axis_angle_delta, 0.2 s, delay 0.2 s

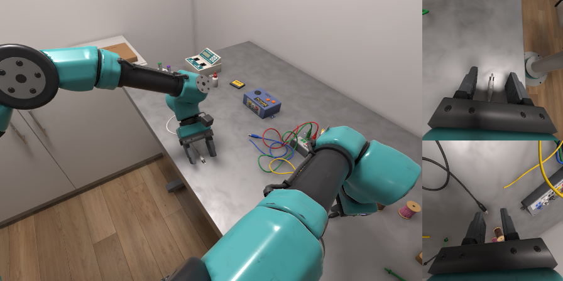R 880 -210 71, 27 17 -95, 57 76 30, 32. L 736 130 23, -16 -70 -70, -97 23 0, 55. Camera 466 -251 567, 44 55 -72, 78 -63 0

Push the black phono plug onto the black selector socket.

right position: -0.3 -0.5 -1.7; rotation: -0.67 0.21 0.71 16.3
left rotation: 0.29 0.42 -0.86 0.1; gripper: 5.6
